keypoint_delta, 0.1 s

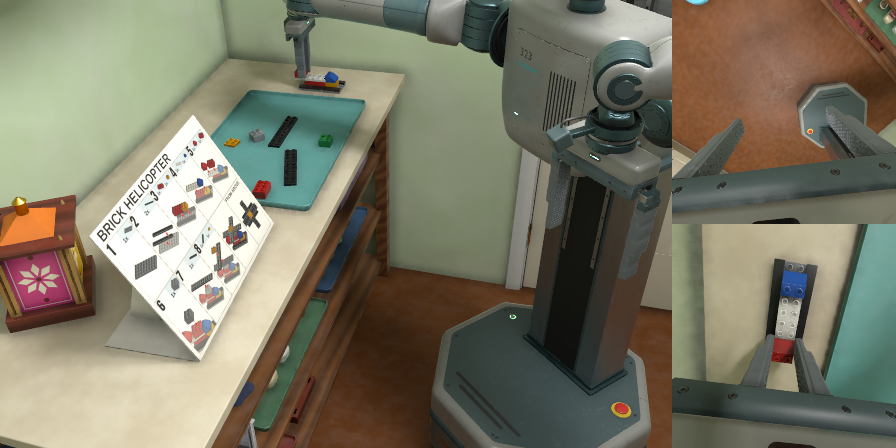R -138 908 1996, 0 100 0, -29 0 -96, 31. L 332 651 809, 0 100 0, -51 0 86, 128. Base. Camera 1757, -3 60 80, 100 5 0

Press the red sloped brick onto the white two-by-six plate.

R500512500491499471509499529 L500500500501500499501500499 B500500500
